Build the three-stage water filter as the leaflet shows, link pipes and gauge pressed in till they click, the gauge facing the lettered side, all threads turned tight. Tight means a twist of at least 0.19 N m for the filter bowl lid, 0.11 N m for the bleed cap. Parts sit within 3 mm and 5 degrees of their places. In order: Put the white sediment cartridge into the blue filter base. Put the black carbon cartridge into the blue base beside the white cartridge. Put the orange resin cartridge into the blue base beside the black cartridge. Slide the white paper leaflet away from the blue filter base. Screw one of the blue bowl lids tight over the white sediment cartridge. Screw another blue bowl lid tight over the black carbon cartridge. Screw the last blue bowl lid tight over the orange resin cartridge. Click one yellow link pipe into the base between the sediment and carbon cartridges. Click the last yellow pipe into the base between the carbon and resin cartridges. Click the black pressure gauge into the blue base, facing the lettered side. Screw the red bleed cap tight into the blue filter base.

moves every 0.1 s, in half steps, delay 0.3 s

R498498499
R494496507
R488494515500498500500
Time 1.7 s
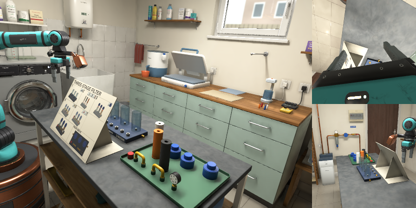C518 R365568543500600500521500598110

R475490533501492496500
R459486551500484494494
R449482567501474490500
R442482578499466487495
R444486578500460485500
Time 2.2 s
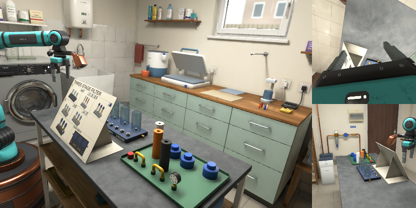C518 R363567545500600500520500598110

R445488574502456486496
R447490573502456486500
R448490571504456486495
R450490569504456485500
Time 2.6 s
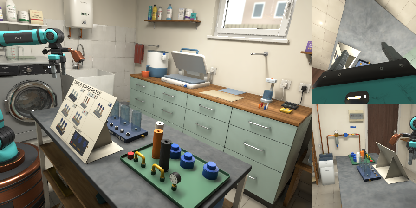C518 R355565557507600500502500600099

R450490569506456485496
R450490569508456486500
R450490569507456488495
R450490569507456488500
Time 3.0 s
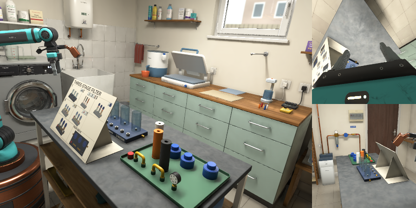C518 R346563569514599504476500597090

R450490569509456488496
R450490571509456488500
R447492573511456489495
R447492575511456489500
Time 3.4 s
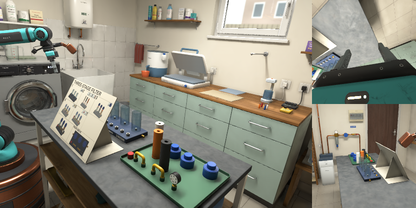C518 R339562579520597510454500589081

R445490574513456489494
R442488578513456491500
R439490581513456491500
R438490585512458493500
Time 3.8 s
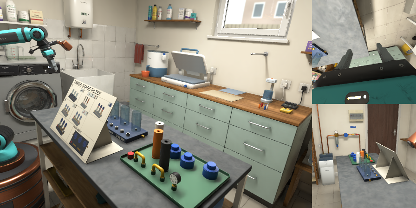C518 R329561593523595522430500572072

R438492583512464495500
R448492571509474496500
R459494553
R475496533504494499500
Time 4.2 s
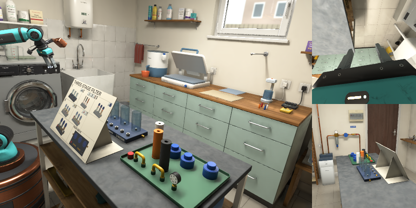C518 R319559606521592534414501551066

hold
hold
hold
hold
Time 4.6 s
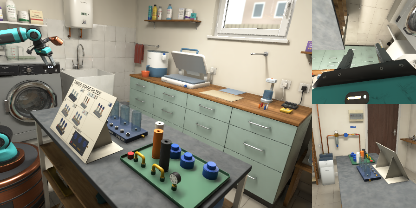C518 R312558616519590539409501541066

hold
hold
R499498502
hold
hold
R498498501
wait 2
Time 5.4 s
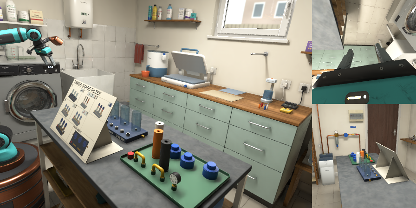C518 R311558617518590540409500541066

B500501499
B499504495
B498511486
B496520476
B494529465
B493536456
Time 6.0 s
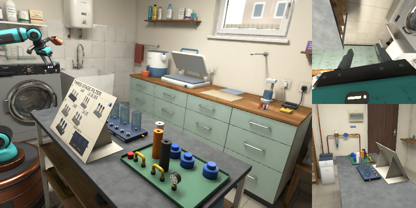C518 R312558617518590540409500541066

B492543447
B492550439
B491556431
B490561425
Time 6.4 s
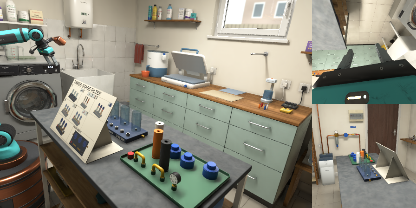C518 R316558620522590539413500549066

B489565420
B489569416
B490571413
B490572412
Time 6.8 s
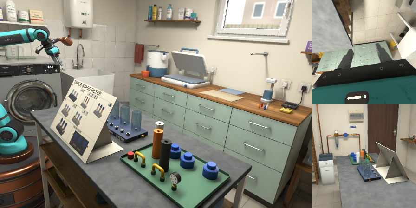C518 R326558624529590534423500564066

B490572411
B489572412
B489570414
B490567418
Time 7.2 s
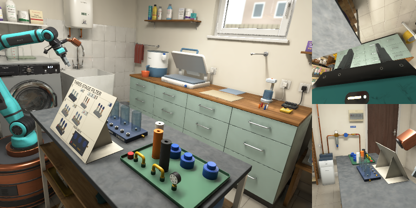C518 R340558627536590526441500581066

B491563422
B491559428
B491553435
B492547442
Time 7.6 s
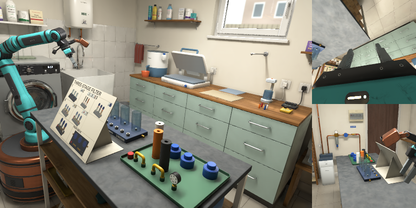C518 R355558626541590517461500592066

B493540451
B494532460
B495524470
B496516479
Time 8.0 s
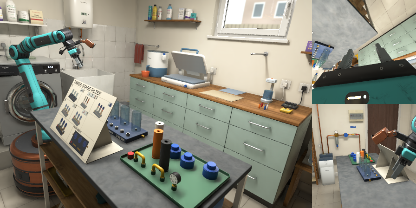C518 R365558623543590510477500597066

B498508490
B498504495
B495506495
B490511489
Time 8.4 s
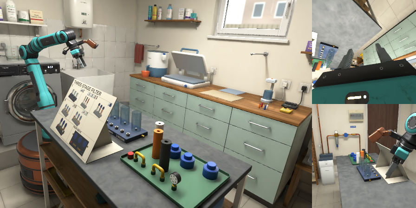C518 R371558620544590505488500599066

B484517483
B480522477
B476527472
B472532467
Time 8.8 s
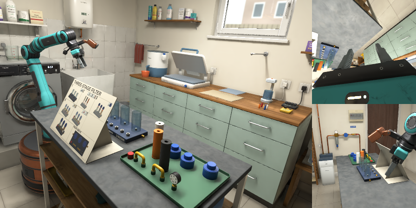C518 R372558621544590504490500600066

B467537463
B464542458
B461546454
B458549451
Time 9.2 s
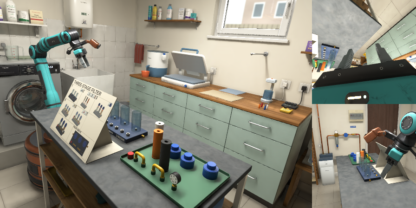C518 R375558626544590501498500600066

B455552448
B453555445
B452558442
B451559441
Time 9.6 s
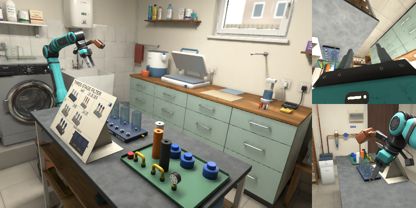C518 R382558635544590496510500599066

B450560440
B449561439
B449561439
B449561439
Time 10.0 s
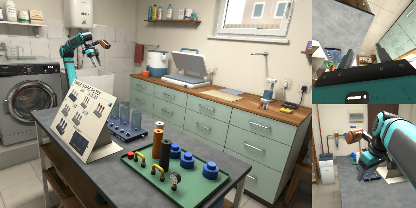C518 R391558645543590489526500597066

B450560441
B451558442
B453556444
B455553446
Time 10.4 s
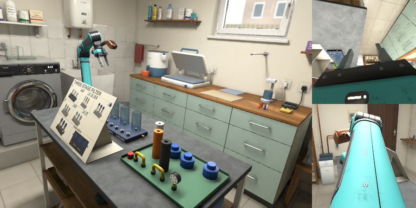C518 R403558653540590482541500591066

B457551449
B460547453
B463543457
B467538461
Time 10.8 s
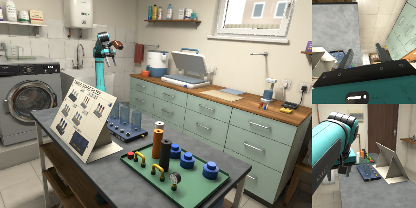C518 R416558659537590475555500583066

B470534465
B474529470
B479524476
B484518481
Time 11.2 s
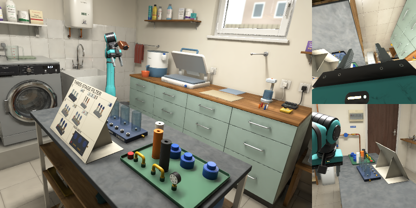C518 R426558662533590471565500576066

B488513486
B492508492
hold
B499504498
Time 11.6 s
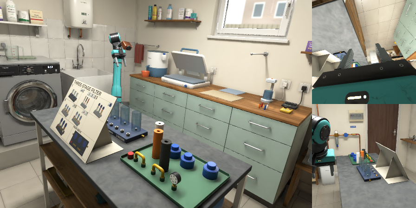C518 R432558663531590469570500571066

B498508495
B496514492
B494519490
B492524487
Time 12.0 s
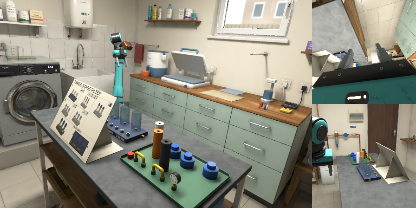C518 R433558663531590468571500570066

B490530484
B489535481
B488540478
B486544475
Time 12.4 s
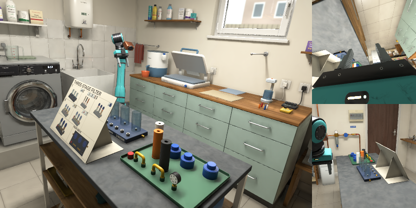C518 R438558661530590467573500568066

B485548473
B484553471
B483557469
B481561466
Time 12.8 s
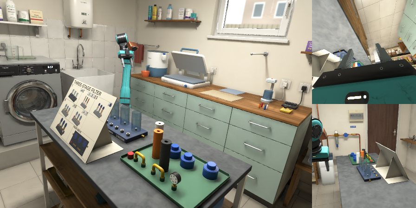C518 R447558655528590466577500564066

B480563465
B480566463
B480569462
B479572460
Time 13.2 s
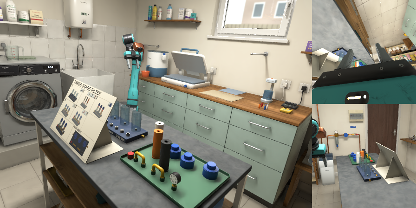C518 R458558647526590464582500558066

B478575459
B477576458
B477577458
B477578457
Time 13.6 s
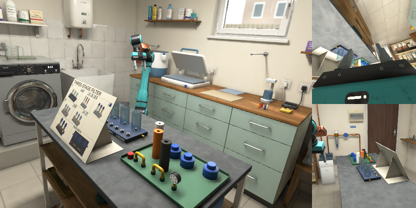C518 R474558633521590461588500548066

B478579457
B477579457
B477578457
B477577457
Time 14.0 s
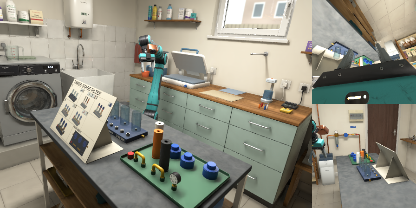C518 R488558620517590459592500539066

B478576457
B478575458
B478574460
B479572461
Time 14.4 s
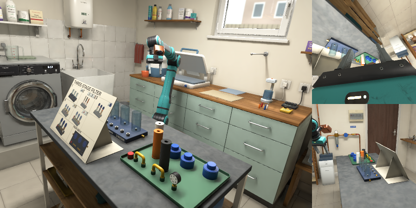C518 R501558602512590457596500527066

B479569462
B480566463
B481563465
B482560467
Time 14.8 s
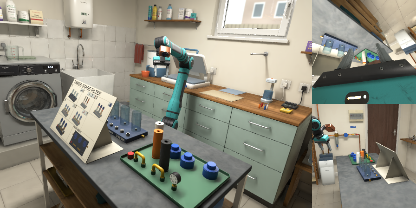C518 R513558581506590456599500515066

B483556469
B484552471
B485548474
B486544476
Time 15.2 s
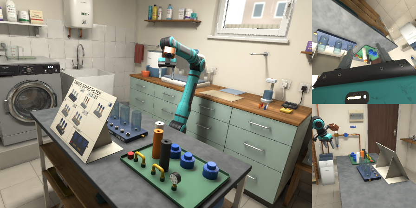C518 R519558564502590456600500505066

B488539479
B490534481
B491528484
B492523487
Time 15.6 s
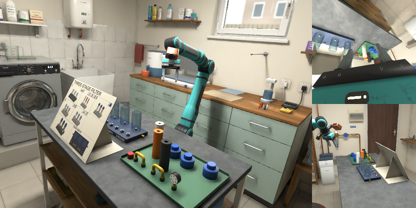C518 R524558551499590456600500497066

B494518490
B496513493
B498508495
hold
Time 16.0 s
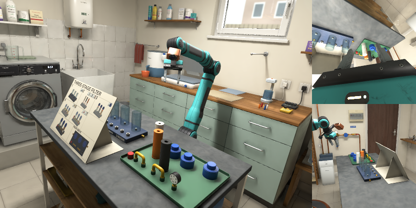C518 R526558542497590456600500493066

hold
hold
R501500490
R498502477
